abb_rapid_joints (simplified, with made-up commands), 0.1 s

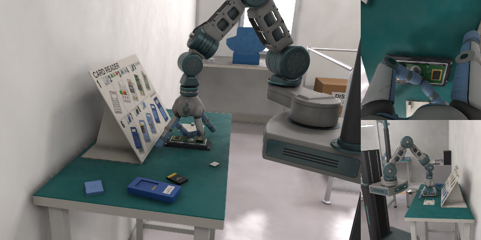R joints 38 -84 29 119 0 33 64, 427 140 14, -1 0 -100, 95 -32 0, 4, tips 0 -11 128, 121 0 141, 0 12 128, -121 0 141. Torso joints 574. Base. Camera -94 1029 429, 50 -81 -32, -84 -54 3
MoveAbsJ [38.5,-84.2,28.9,118.7,-0.1,32.8,64.2], v10, fine, tool0;
g_MoveTo 4.1;
Set_thumb [0.0,-11.1,127.8];
Set_index [121.3,0.0,140.7];
Set_middle [0.0,12.0,128.2];
Set_ring [-121.4,0.0,140.6];
Set_torso [573.9];
Set_base [0.0,0.0,0.0];

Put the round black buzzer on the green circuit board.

g_MoveTo 2.0;
Set_thumb [0.0,-10.3,127.0];
Set_index [121.2,0.0,141.0];
Set_middle [0.0,12.0,127.6];
Set_ring [-122.1,0.0,140.1];
